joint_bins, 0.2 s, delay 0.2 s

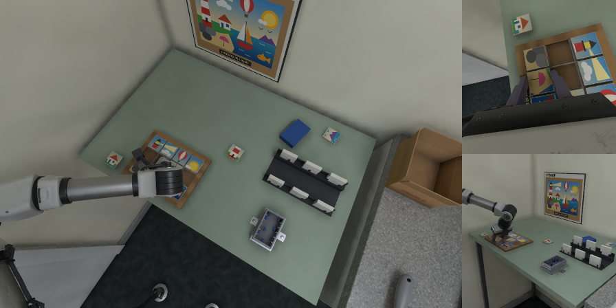R joints -63 101 106 125 114 101 -141, 657 155 878, 13 61 -78, 98 -21 -1, 47. Torso joints 630. Base. Camera 553 -167 1561, 34 12 -93, 31 -95 -1

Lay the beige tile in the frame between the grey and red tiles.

128 128 128 128 128 128 128 143 128 128 128 128
